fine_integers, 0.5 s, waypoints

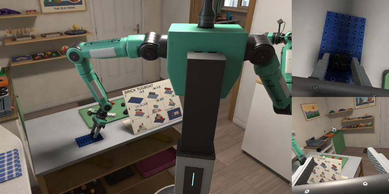R 429 -290 1396, 34 94 -7, 94 -34 -2, 110. L 86 626 830, -31 35 -88, 76 65 0, 45. Base. Camera -1009 79 1700, 87 16 -46, 18 -98 -1
42858,-28953,139595,-15308,-10454,-14035,11000,8646,62556,83017,-11147,-24389,-2766,4533,0,0,0

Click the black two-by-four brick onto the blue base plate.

42863,-28896,139575,-15298,-10454,-14045,11000,9498,63190,85580,-11103,-24410,-2733,4533,-1,-8,1
